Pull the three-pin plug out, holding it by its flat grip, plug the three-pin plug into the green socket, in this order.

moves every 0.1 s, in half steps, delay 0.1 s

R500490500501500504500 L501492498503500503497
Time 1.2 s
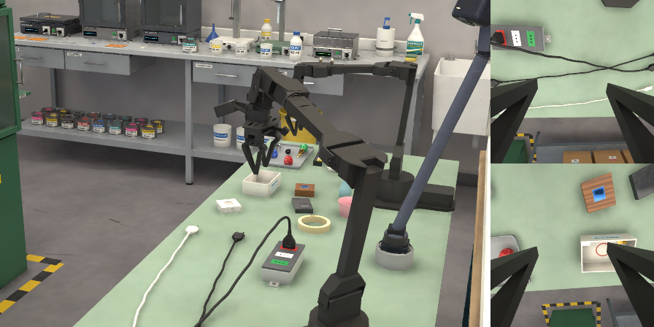C519 R547666824501600500470500405066 L513633632501600499469499405066

L512506515
L529526544502500507497
L545548569502502511500
L554562586503502514497
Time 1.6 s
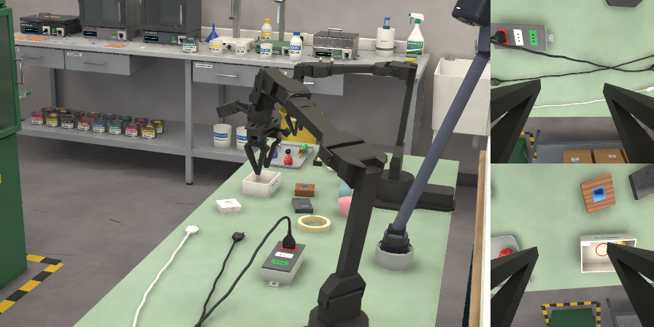C519 R547666824501600500470500405066 L516635636498600500470499405060

L555570590503504516500
L557572591503504514500
L556574586503504514500
L558574581505504515494
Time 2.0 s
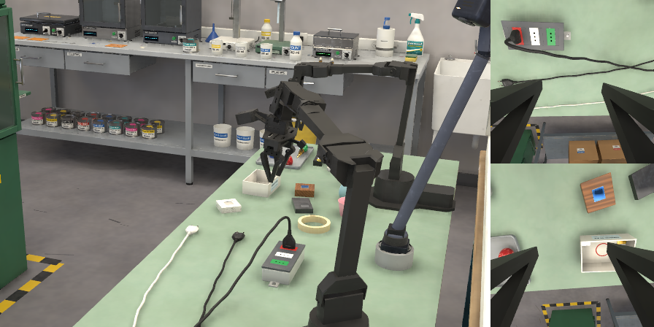C519 R547666824501600500470500405066 L524646650490600502470499405057

L558576576505504515500
L557578572505502515500
L553580570503502514500
L549582571503502514495
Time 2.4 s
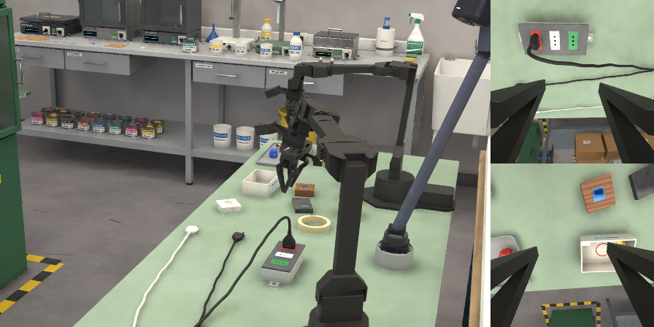C519 R547666824501600500470500405066 L532657661483598505470499405051

L547588570503504514500
L543594569504504512497
L538592560503504510500
L530580547501502509500
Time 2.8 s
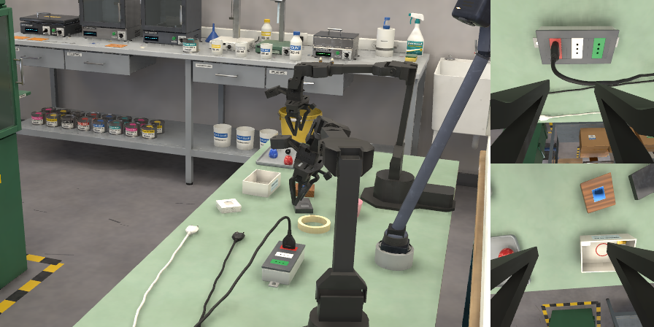C519 R547666824501600500470500405066 L539671671477597506469499405043

L521556531
L511532517501502504500
hold
hold
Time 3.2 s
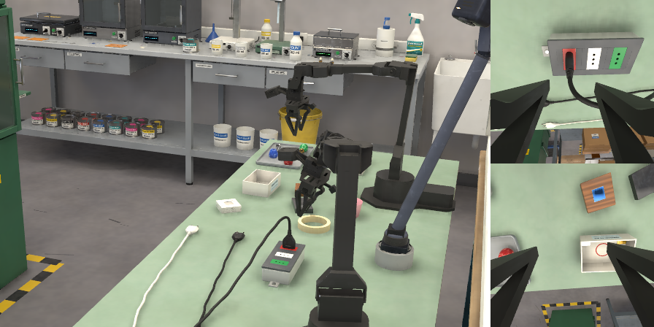C519 R547666824501600500470500405066 L541678675475597506468498405043

L499506502501500503497
L490528505505498508500
L478556507508494513497
L469578508510494519500
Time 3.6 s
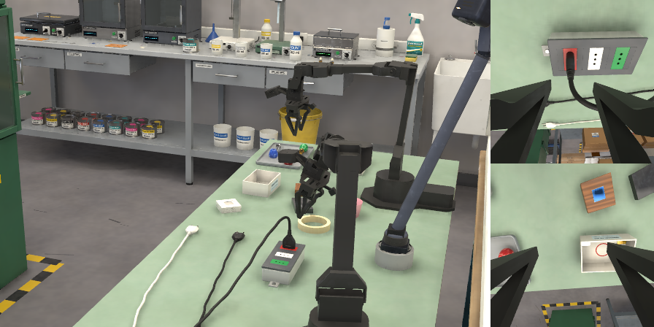C519 R547666824501600500470500405066 L540681676472596508470499405037

L464586506511492521497
L464580506511494521500
L470568506510496519497
L476554506507498515500
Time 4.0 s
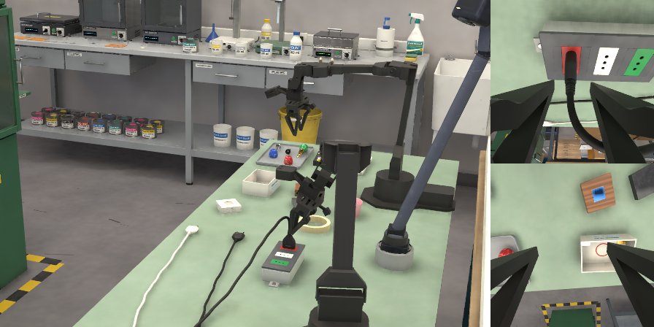C519 R547667824501600500470500405066 L535694677462592512475502403031

L483542505505498510497
L489530502504500508500
L493520502502500505500
hold
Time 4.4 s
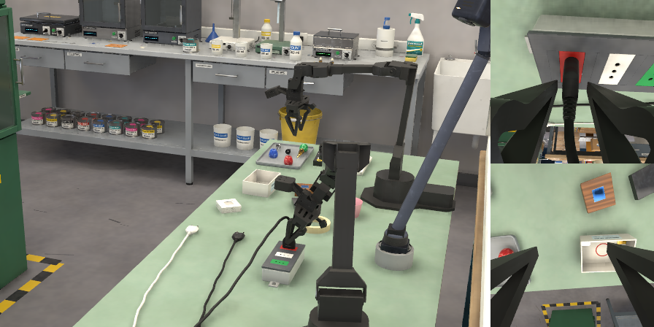C519 R547667824501600500470500405066 L532700677457589513476503403028

L498506499501500503500
L500502500
L500500500501500503472
hold
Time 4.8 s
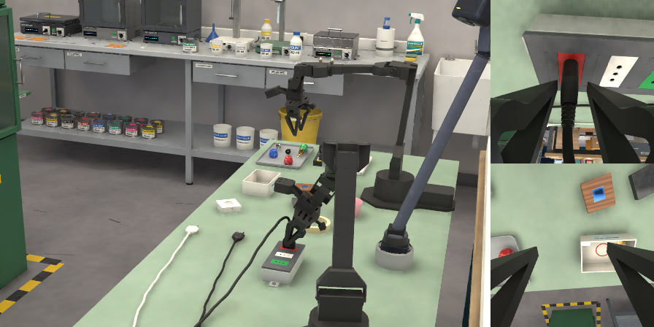C519 R547667824501600500470500405066 L532700677457589513476503403027

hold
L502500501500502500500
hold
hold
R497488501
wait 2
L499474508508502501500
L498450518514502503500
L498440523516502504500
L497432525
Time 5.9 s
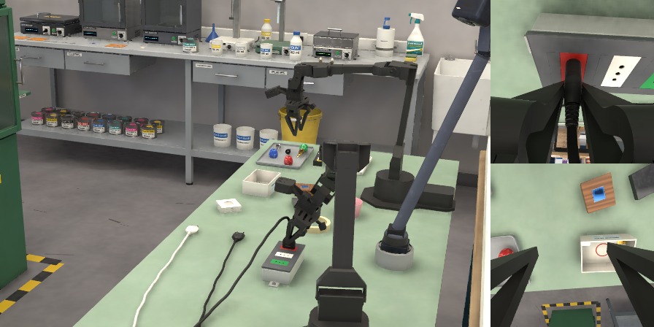C519 R547667824501600500469500405066 L532700677456589514476503403013

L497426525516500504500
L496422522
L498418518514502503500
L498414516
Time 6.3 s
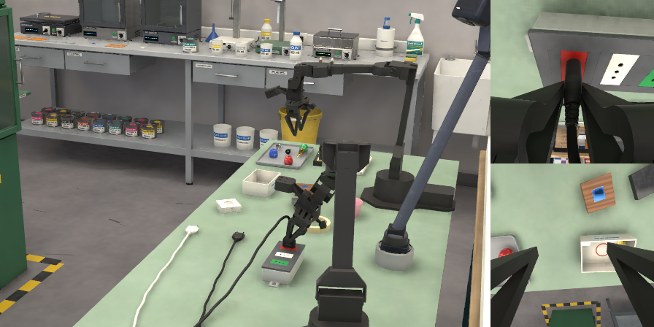C519 R547667824501600500469500405066 L532699677456589513477502403013

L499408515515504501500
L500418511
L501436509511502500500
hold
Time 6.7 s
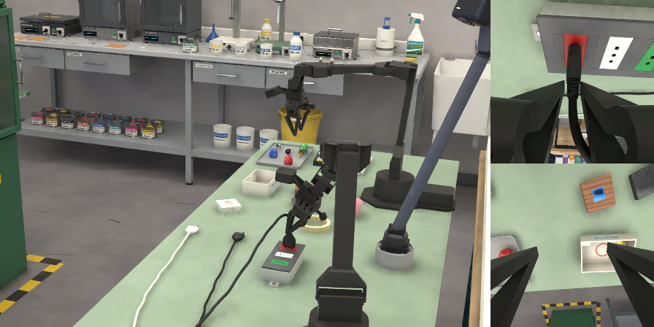C519 R547667824501600500469500405066 L532693678456589514475503403012

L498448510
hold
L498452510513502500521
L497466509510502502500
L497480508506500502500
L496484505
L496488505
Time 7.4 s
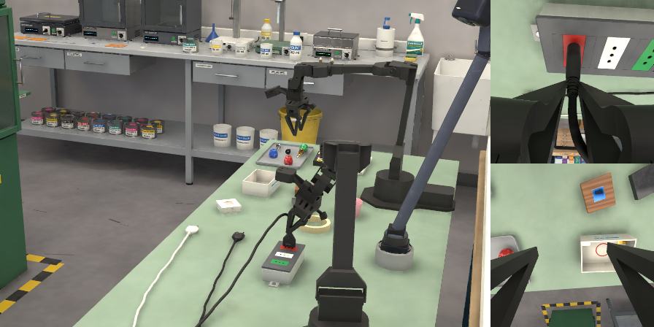C519 R547667824501600500469500405066 L532693677457589514476503403012

L495508502504500501500
L494530498502500501500
L493542495499498502500
L493544495497498501500
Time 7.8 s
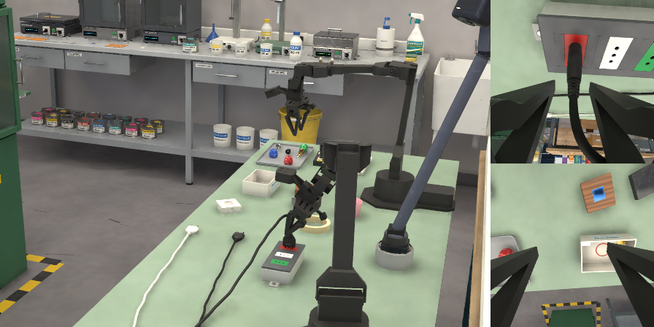C519 R547666824501600500469500405066 L532695678456589515476504403033

L494532498
L496520499
hold
hold
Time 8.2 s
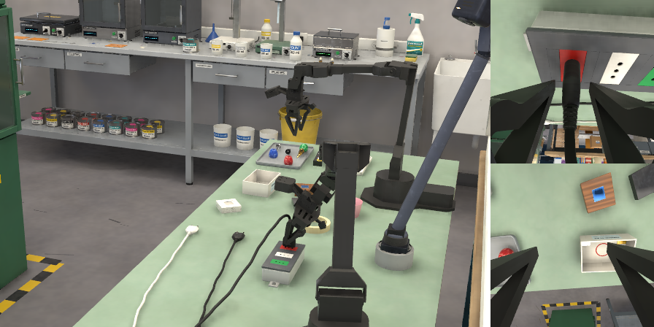C519 R547666824501600500469500405066 L532700677456589513477503403033

hold
L496500501500500500467
hold
hold
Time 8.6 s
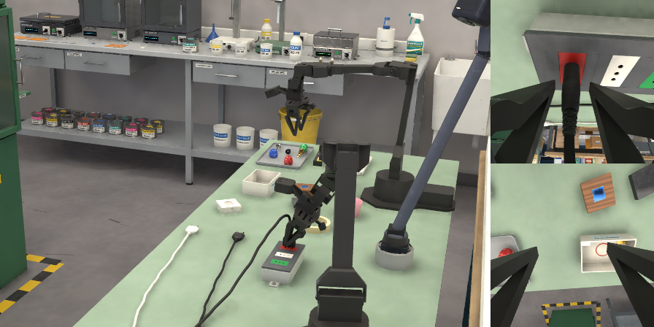C519 R547666824501600500469500405066 L532700677456589513477503403019

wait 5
L495468507508500503500
L493440514514500503500
L495426515
L493416512
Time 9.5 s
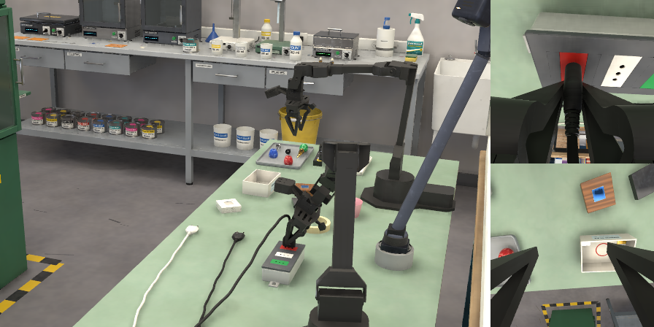C519 R547666824501600500469500405066 L532700677456589513476503403013

L494412511513500500500
L495418509
L495434507511500500500
hold
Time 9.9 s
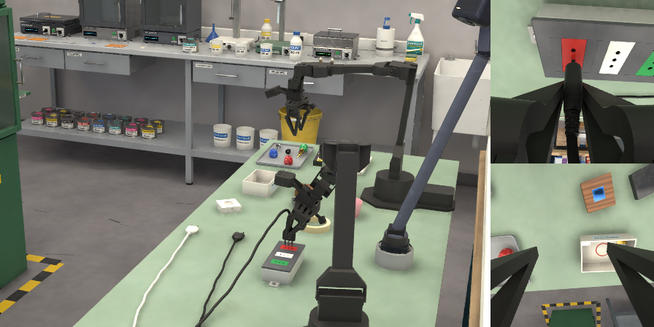C519 R547666824501600500469500405066 L531694677456589514476503403013

hold
hold
L482460472510500502500
L471462434508500501500
